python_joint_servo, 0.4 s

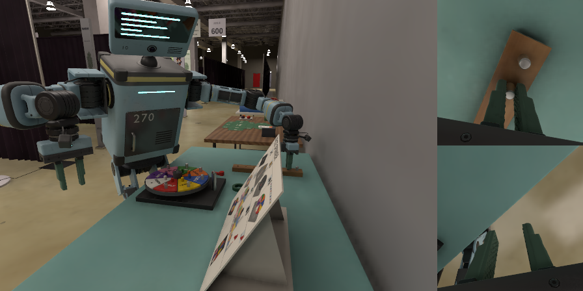R joints 101 75 -79 115 -92 92 32, 419 -393 169, 0 0 -100, 13 -99 0, 32. L joints 97 59 -91 77 86 -75 -114, 531 459 42, 0 0 -100, 74 -67 0, 12. Torso joints 446. Base. Camera 1121 -467 433, -74 62 -27, 64 77 0
right.servo_j([1.765, 1.313, -1.371, 2.012, -1.610, 1.604, 0.566])
right.gripper.move(0.032)
left.servo_j([1.699, 1.034, -1.591, 1.336, 1.502, -1.306, -1.995])
left.gripper.move(0.012)
torso.move(0.446)
base.move(0.000, 0.000, 0.000)

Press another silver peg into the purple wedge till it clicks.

left.servo_j([1.734, 1.053, -1.570, 1.366, 1.506, -1.361, -1.987])
left.gripper.move(0.000)
